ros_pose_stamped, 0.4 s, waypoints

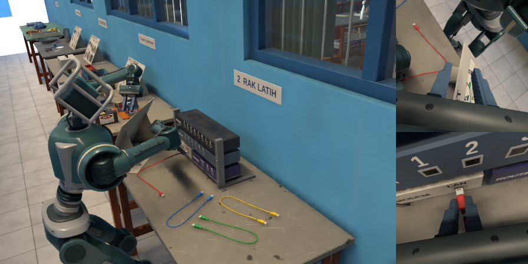R 537 122 847, 58 -3 -81, -5 -100 0, 12. L 320 247 1100, -46 -45 -76, -70 71 1, 34. Base. Camera -209 -1471 1742, 43 81 -41, 87 -50 -7
right_pose: {position: {x: 0.5369, y: 0.1217, z: 0.8467}, orientation: {x: 0.952, y: -0.022, z: 0.306, w: 0.006}}
right_gripper: {position: 0.0122}
left_pose: {position: {x: 0.3202, y: 0.2465, z: 1.1001}, orientation: {x: 0.357, y: -0.869, z: 0.127, w: 0.319}}
left_gripper: {position: 0.0337}
base: {forward: 0.0000, left: 0.0000, turn_left: 0.000}

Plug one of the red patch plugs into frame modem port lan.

right_pose: {position: {x: 0.5465, y: 0.1210, z: 0.8459}, orientation: {x: 0.952, y: -0.022, z: 0.306, w: 0.006}}
right_gripper: {position: 0.0000}
